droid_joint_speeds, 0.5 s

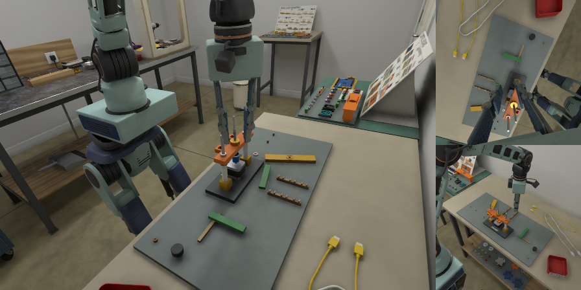R joints 20 20 11 100 -4 61 47, 495 -89 221, -1 0 -100, -82 -58 0, 32. Torso joints 399. Base. Camera 714 -480 475, -48 70 -53, 85 53 -7

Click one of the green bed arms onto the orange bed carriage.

[0.24, 0.31, 0.15, -0.24, -0.17, -0.03, -1.27, 0.77, 0.000, 0.000, 0.000, 0.000]
